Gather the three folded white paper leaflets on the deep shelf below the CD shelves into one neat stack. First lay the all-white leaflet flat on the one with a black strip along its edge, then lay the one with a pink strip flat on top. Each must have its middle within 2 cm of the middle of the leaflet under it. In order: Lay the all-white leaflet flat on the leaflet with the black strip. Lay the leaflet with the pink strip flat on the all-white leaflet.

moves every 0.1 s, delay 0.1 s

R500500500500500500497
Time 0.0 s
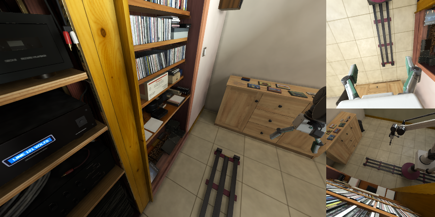C535 R649613338500600500414500551126e577502246

R493503504501500502500
R481507510502499504496
R467512517503498508500
R456516523504497510495
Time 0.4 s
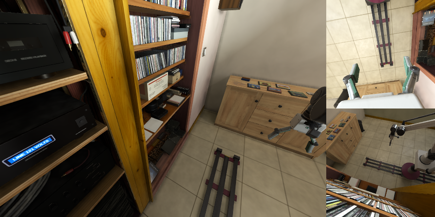C535 R646614339498600501414498551120e577502247

R448519527505496513500
R443520530506496514495
R442521530506496514500
R441521531506497515495
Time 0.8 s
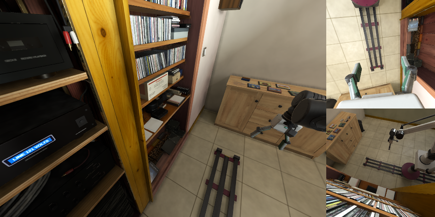C535 R627621349483598507413482546110e576503251

R441521531506496515500
R441521531506496515496
R441521531506496515500
R441521530506497514495
